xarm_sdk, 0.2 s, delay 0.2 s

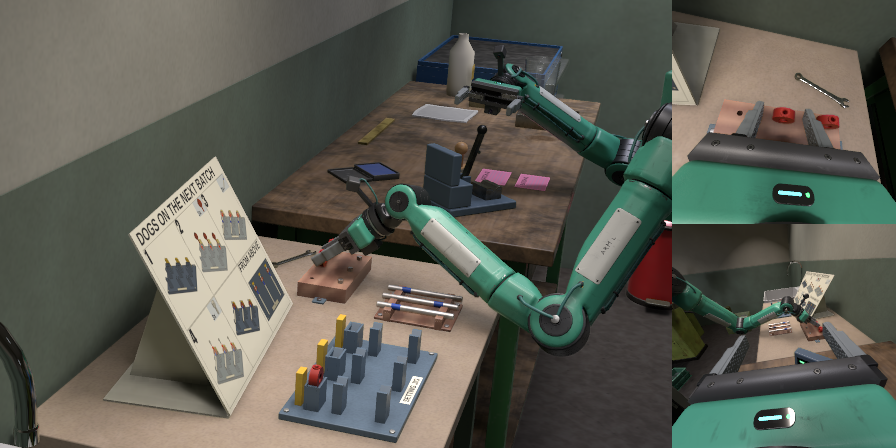R 591 -9 296, -19 98 -7, 98 19 7, 110. L 669 491 57, 74 22 -63, 29 -96 0, 58. Base. Camera -426 2154 812, 51 -79 -33, -83 -56 6
right.set_servo_cartesian([590.9, -9.4, 296.4, 134.2, -84.1, 146.7])
right.set_gripper_position(850)
left.set_servo_cartesian([669.3, 490.8, 57.4, 179.8, -51.0, 17.0])
left.set_gripper_position(451)
base.move(0.0, 0.0, 0.0)

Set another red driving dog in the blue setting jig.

right.set_servo_cartesian([591.1, -9.8, 296.2, 133.6, -84.1, 147.3])
left.set_servo_cartesian([669.5, 490.2, 57.3, 179.8, -50.9, 17.1])
base.move(0.0, -0.1, 0.0)
